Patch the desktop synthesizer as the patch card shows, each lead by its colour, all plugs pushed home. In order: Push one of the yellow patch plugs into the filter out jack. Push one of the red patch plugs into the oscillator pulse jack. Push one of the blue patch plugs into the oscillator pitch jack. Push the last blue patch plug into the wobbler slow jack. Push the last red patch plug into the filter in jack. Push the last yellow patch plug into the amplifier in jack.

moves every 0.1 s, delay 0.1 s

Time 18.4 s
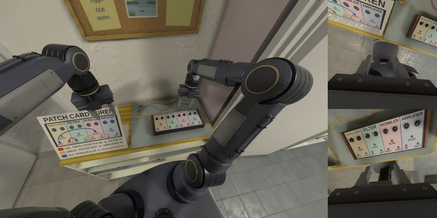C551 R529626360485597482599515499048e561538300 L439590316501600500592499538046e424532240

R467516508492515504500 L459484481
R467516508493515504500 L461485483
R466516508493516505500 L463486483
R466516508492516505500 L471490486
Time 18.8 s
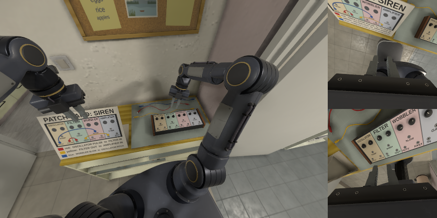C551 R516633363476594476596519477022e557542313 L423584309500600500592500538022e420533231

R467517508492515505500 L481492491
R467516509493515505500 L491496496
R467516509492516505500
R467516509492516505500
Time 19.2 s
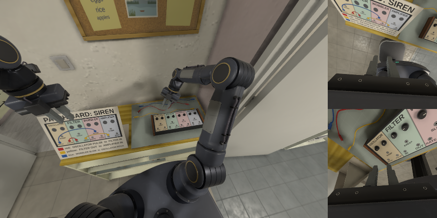C551 R499641368461588472584521450022e552548323 L414581305500600500592500538022e419533228

R467516508493515504500
R466516508493515505500
R467516509492516505500
R467516510492516505500
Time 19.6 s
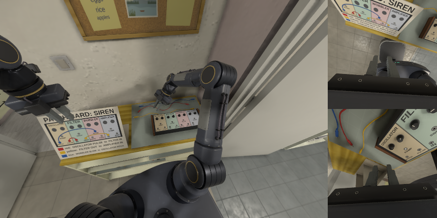C551 R484649372449581472568518429022e547555332 L414581305500600500592500538022e419533228

R467516509493515505500
R468516509493516504500 L500499498
R468516509492516504500
R468516509492515505500
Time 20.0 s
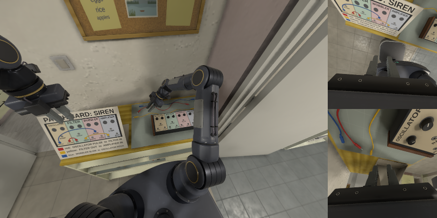C551 R471655376439575475551513415022e541563339 L414581305500600500592500538022e419533227

R469517508493515505500
R473520506493515504500
R477522503493514504500
R484519502495511503500
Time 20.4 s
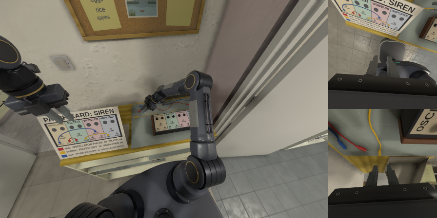C551 R456665380428567483526503404022e537572345 L414581305500600500592500538022e419533227

R491513500497507502500
R497507499
R500502499500501501500
hold
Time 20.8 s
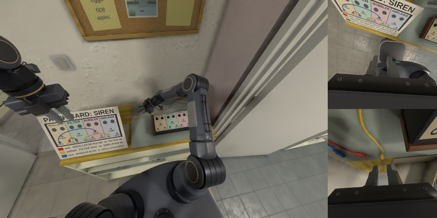C551 R452670381425565486518500402022e536578348 L414581305500600500592500538022e419533227

hold
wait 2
R501498498
L501499498
hold
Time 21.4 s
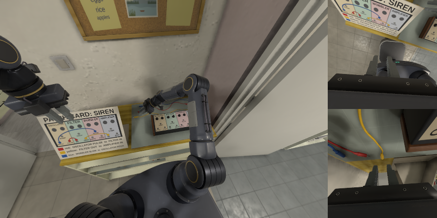C551 R452670380425564486518500402022e536578348 L414581305500600500592500538022e419533227

hold
hold
R492506498
R483514496
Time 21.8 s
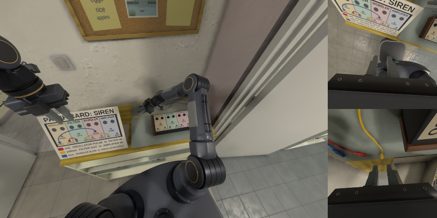C551 R452670380424564487517500402022e536578348 L414581305500600500592500538022e419533227

R480519496500499500500
R482520497
R487518497
R493512498
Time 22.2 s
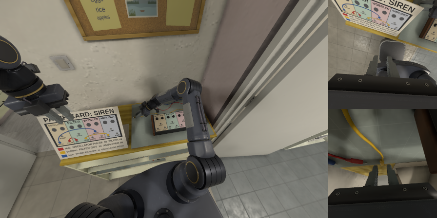C551 R445678379425564485519500402022e530585351 L414581305500600500592500538022e419533227

R498506499
hold
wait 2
R500499499500500500478
hold
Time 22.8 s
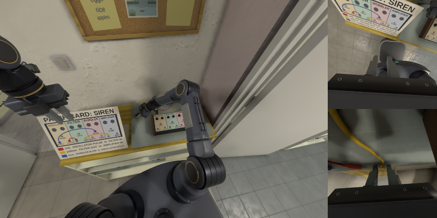C551 R443681379425564486518500402022e529588351 L414581305500600500592500538022e419533227

hold
hold
hold
hold
hold
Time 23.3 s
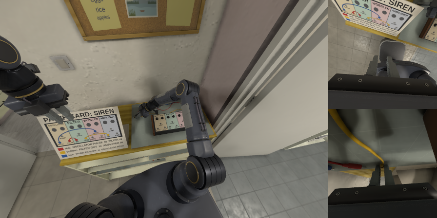C551 R443681379425564486519500402009e529588351 L414581305500600500592500538022e419533227

hold
R502493499501499498500
R503482498503498495500
R506472497505498491500
R510467495507496486500
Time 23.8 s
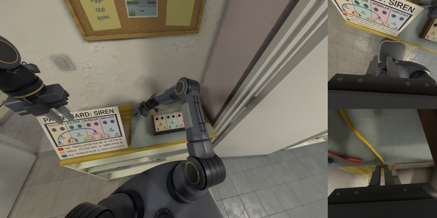C551 R443678378427567486520501402009e528583350 L414581305500600500592500538022e419533227

R515469493507495484500
R520472492507496484500
R526476491508496484500
R530482489508495483500
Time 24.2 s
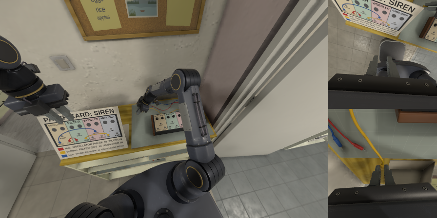C551 R451664376447584491527507404009e521564338 L414581305500600500592500538022e419533227

R533488488507495483500
R534491488507495483500
R535493488508495484500
R536495488508495483500
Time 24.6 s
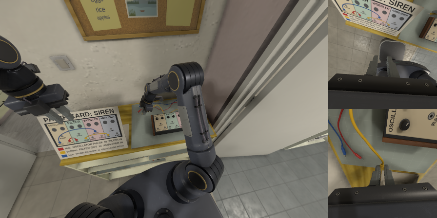C551 R463659372467594497535510407009e517552325 L414581305500600500592500538022e419533227

R536496487508495483500
R535496487508496483500
R535497488507496484500
R536498488507495484500
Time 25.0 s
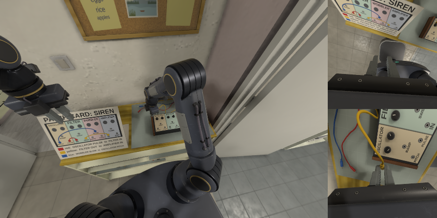C551 R481657366494599509545511411009e514544313 L414581305500600500592500538022e419533227

R537498488508495483500
R537498488508496483500
R536500488508496483500e482498477
R535501488508495483500
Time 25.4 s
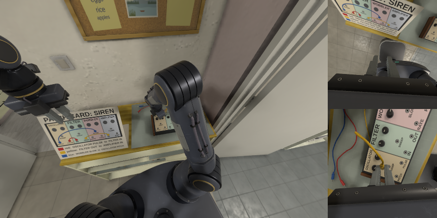C551 R495656361514597519553509415009e508541302 L414581305500600500592500538022e419533227

R536501487508495483500
R537501488508496484500
R536504488507496484500
R533506489507496485500
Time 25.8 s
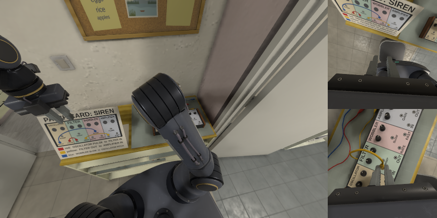C551 R512657356538586534561505421009e498542292 L414581305500600500592500538022e419533228

R527509491506496488500
R518512494504498492500
R511510496
R505505498
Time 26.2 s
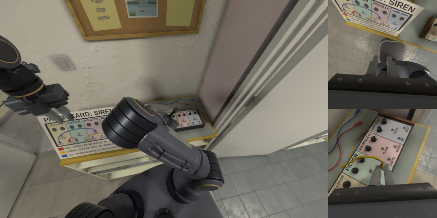C551 R522661353549576542565500424009e482552284 L414581305500600500592500538022e419533228

hold
hold
hold
hold
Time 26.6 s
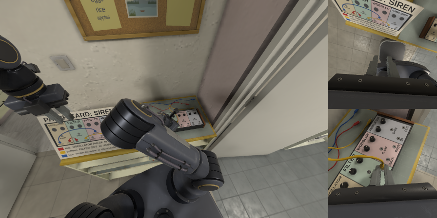C551 R523662353549577542565500424009e480554285 L414581305500600500592500538022e419533228

hold
R501500500
hold
hold
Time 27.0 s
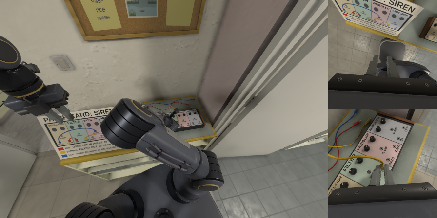C551 R523662353549577542565500424009e480554285 L414581305500600500592500538022e419533228

hold
hold
hold
R501502499
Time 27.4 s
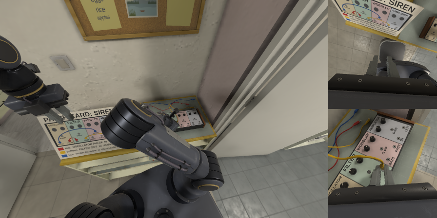C551 R523662353549577542565500424009e480554285 L414581305500600500592500538022e419533228

R501505498
R501506499
R501505499
R501505500
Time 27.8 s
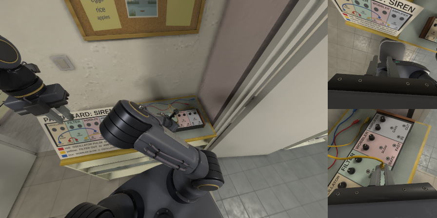C551 R523664352549577542565500424009e478555285 L414581305500600500592500538022e419533228

R501506499
R501504499
hold
hold
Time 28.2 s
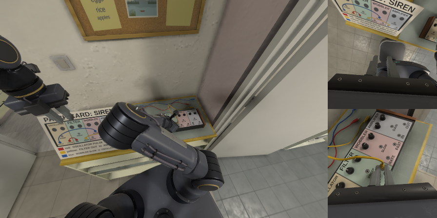C551 R523666353549576542564500424009e477558286 L414581305500600500592500538022e419533228

R501504500
R501507500499499501500
R501508500498499501500
R501509500
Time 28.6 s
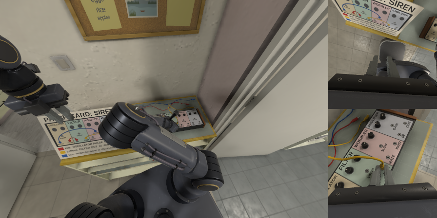C551 R523667353549576542565500424009e476558287 L414581305500600500592500538022e419533228

R501511500498500502500
R501511500
R502512500498500503500
R502513501
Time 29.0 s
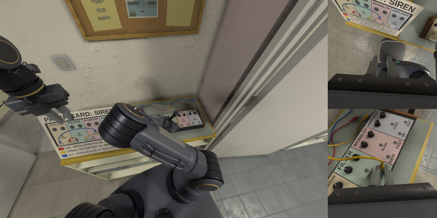C550 R523668353549576542565500424009e475560288 L414581305500600500592500538022e420533228

R502512501
R501510500
R501507500498500502500
R501504500499500501500
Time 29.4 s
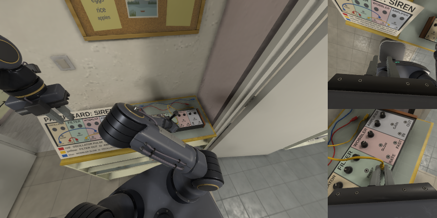C550 R523668353549576542565500424009e475560288 L414581305500600500592500538022e420533228

hold
hold
R501503500499500501513
hold
hold
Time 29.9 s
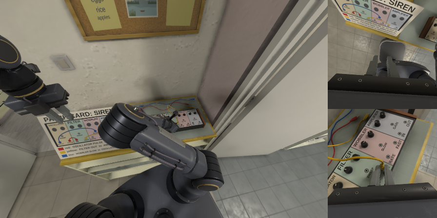C551 R523668353550576542564500424009e475560287 L414581305500600500592500538022e419533228

hold
R500498498
R493488494500500501500
R486478492499500502500
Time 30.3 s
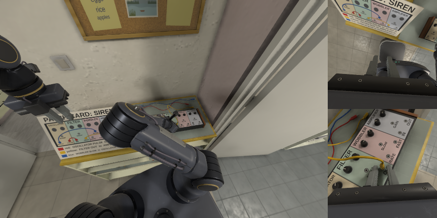C551 R522668352549577541565500424022e475559287 L414581305500600500592500538022e419533228

R480471495495501507500
R477470502492502513500
R477475511491502515500
R476481518490502515500
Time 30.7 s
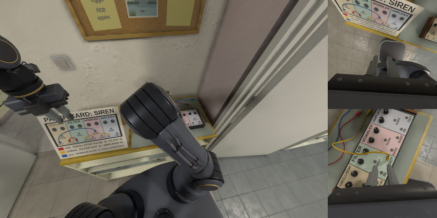C551 R513656352538586534563502422022e493544286 L414581305500600500592500538022e419533228

R474487522490503515500
R472491524490503515500
R472494524491502515500
R472495524491502516500
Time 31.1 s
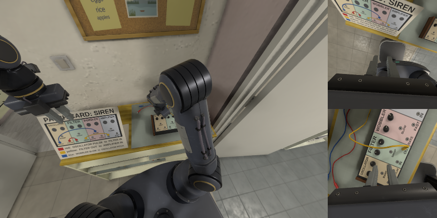C551 R501651362519596518559504420022e511538299 L414581305500600500592500538022e419533228

R471497524490502516500
R471498525490503516500
R472499524491503515500
R472500524491502515500
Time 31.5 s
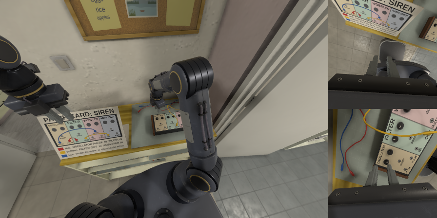C551 R490650371499600505556505417022e518543313 L414581305500600500592500538022e419533227

R472500524491502516500
R471501524490503516500
R472504524490503515500
R472506524491502515500
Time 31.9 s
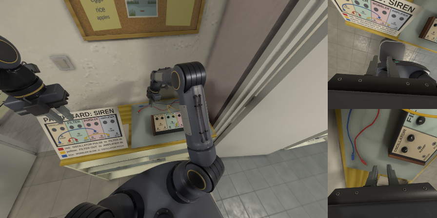C551 R475650384473596489551504414022e520552327 L414581305500600500592500538022e419533227

R473509523491502516500
R475513521491503516500
R479520518491503515500
R481525515491503515500
